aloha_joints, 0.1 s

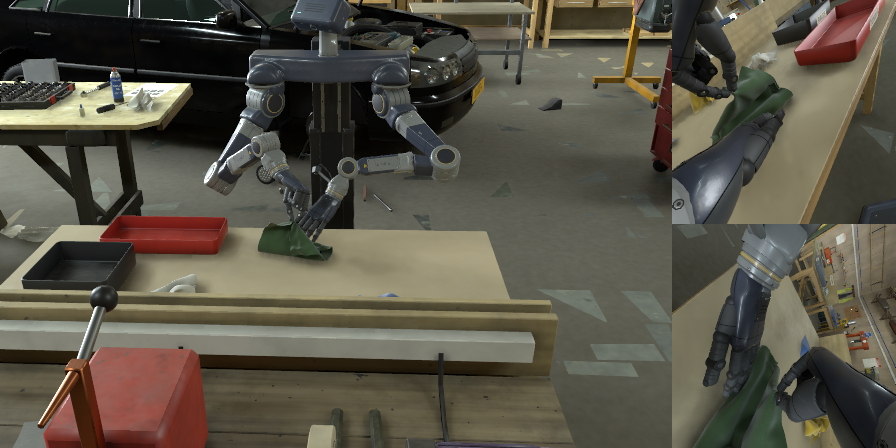R joints 44 40 -67 114 45 -78 -41, 472 -78 930, 45 -11 -89, 23 97 0, 0, tips 15 40 123, 16 54 124, 7 45 63, -11 43 56, -22 42 51. L joints 35 60 -110 112 27 -56 63, 364 -32 822, -10 -15 -98, -82 57 0, 30, tips 55 -104 75, 27 -143 97, 4 -153 102, -18 -145 97, -39 -123 85. Torso joints 562. Base. Camera 2239 151 1744, -90 -5 -43, -6 100 -1
[0.606, 1.044, -1.927, 1.962, 0.477, -0.976, 1.102, 0.31, 0.055, -0.104, 0.075, 0.027, -0.143, 0.097, 0.004, -0.153, 0.102, -0.018, -0.145, 0.097, -0.039, -0.123, 0.085, 0.773, 0.698, -1.176, 1.992, 0.779, -1.353, -0.711, 0.00, 0.015, 0.040, 0.123, 0.016, 0.054, 0.124, 0.007, 0.045, 0.063, -0.011, 0.043, 0.056, -0.022, 0.042, 0.051, 0.562, 0.000, 0.000, 0.000]

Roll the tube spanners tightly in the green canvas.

[0.605, 1.045, -1.926, 1.961, 0.480, -0.976, 1.102, 0.31, 0.055, -0.104, 0.075, 0.027, -0.144, 0.097, 0.004, -0.153, 0.102, -0.018, -0.145, 0.097, -0.039, -0.123, 0.085, 0.777, 0.694, -1.181, 2.002, 0.770, -1.356, -0.707, 0.00, 0.019, 0.064, 0.112, 0.021, 0.031, 0.112, 0.007, 0.044, 0.064, -0.011, 0.043, 0.055, -0.022, 0.042, 0.051, 0.562, 0.000, 0.000, 0.000]
